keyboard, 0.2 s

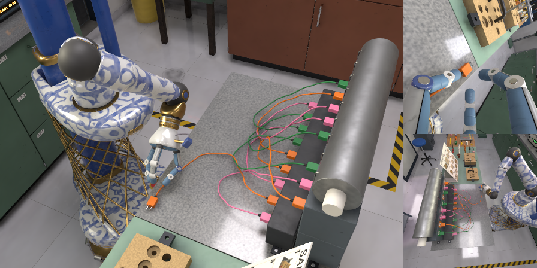R -179 899 675, -24 57 -78, -91 -42 -2, 34, tips 0 -25 146, 22 13 146, -22 13 146. Base. Camera 1754, -4 73 68, 100 6 0

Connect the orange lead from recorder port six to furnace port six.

> a6 f10 s17 k3 e3 j1 x1
